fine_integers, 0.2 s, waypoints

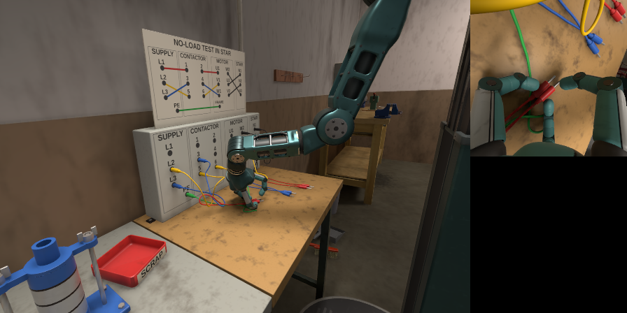R 407 35 9, -28 -44 -85, -96 12 25, 38, tips 0 -26 136, 24 14 136, -24 14 136. Base. Camera 47 667 381, 56 -79 -27, -82 -57 -4
40700,3511,851,17881,-18968,1786,3804,0,-2567,13568,2439,1408,13645,-2436,1406,13617,0,0,0

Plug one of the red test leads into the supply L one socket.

40562,3580,505,17837,-18904,1728,3041,0,-2243,13652,2114,1152,13647,-2093,1239,13620,16,0,-1
